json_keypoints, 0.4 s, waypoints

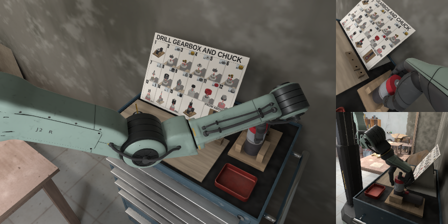R 713 -327 113, 0 -1 -100, 86 51 0, 48, tips 20 22 149, 31 89 150, 8 88 150, -14 52 68. Base. Camera 130 -502 711, 53 52 -67, 67 -74 -5
{"arm": {"points": [713.3, -326.0, 232.5, 684.1, -344.2, 112.7, 742.3, -309.9, 112.3], "thumb": [20.1, 21.8, 148.8], "index": [30.7, 88.7, 149.6], "middle": [7.8, 88.3, 149.8], "ring": [-13.6, 52.0, 67.6]}, "base": [0.0, 0.0, 0.000]}

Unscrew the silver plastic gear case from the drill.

{"arm": {"points": [712.5, -327.2, 233.3, 687.4, -351.0, 113.3, 737.2, -302.5, 113.3], "thumb": [20.1, 20.8, 148.8], "index": [30.7, 89.9, 149.7], "middle": [7.7, 89.4, 149.9], "ring": [-13.6, 52.1, 67.6]}}
